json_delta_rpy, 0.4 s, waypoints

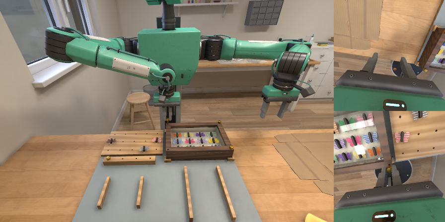R 418 -14 110, 0 0 -100, 1 -100 0, 13. L 489 409 162, 0 0 -100, 0 -100 0, 60. Base. Camera 1024 -4 528, -85 -2 -53, 0 100 -3

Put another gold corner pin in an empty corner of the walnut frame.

{"right": {"position": {"x": -0.2, "y": 0.2, "z": -19.2}, "rotation": {"roll": 0.1, "pitch": -0.1, "yaw": 0.0}, "grip": 0.00}, "left": {"position": {"x": 0.0, "y": 0.1, "z": -0.1}}, "base": {"forward": 0.0, "left": -0.1, "turn_left": 0.0}}
